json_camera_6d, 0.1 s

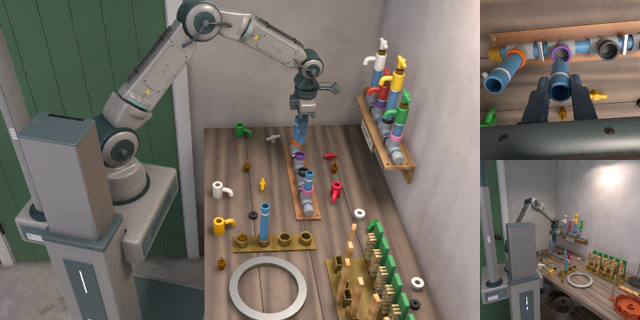R 195 -102 1606, -1 76 64, 6 64 -76, 22. Base. Camera 1898, 1 -76 -64
{"arm": {"position": [0.195, -0.102, 1.606], "rotation": [0.998, -0.032, 0.050, 0.058, 0.643, -0.763], "gripper": 0.022}, "base": [0.000, 0.000, 0.000]}

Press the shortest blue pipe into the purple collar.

{"arm": {"position": [0.195, -0.079, 1.620], "rotation": [0.998, -0.033, 0.049, 0.059, 0.641, -0.765], "gripper": 0.000}, "base": [0.000, 0.000, 0.000]}
